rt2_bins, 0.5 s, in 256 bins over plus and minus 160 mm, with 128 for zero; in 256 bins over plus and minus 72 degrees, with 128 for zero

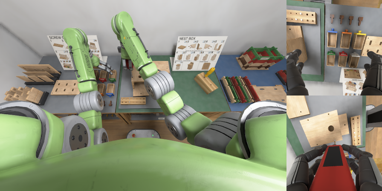R 549 89 287, 2 -1 -100, -99 16 -2, 34, tips 19 -24 146, 18 26 145, -18 27 146, -18 -23 145. L 520 311 244, 0 -1 -100, -6 100 -1, 126, tips 18 89 137, 18 -89 137, -18 -89 137, -18 89 136. Base. Head 0 65. Camera 91 1 786, 42 0 -91, 0 -100 0

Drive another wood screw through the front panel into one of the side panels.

0 128 127 127 128 128 128 216 128 128 128 128 128 128 128 128 128 128 128 128 128 128 128 128 128 128 1 128 128 128 128 128 128 128 128 128 128 128 128 128 128 128 128 128
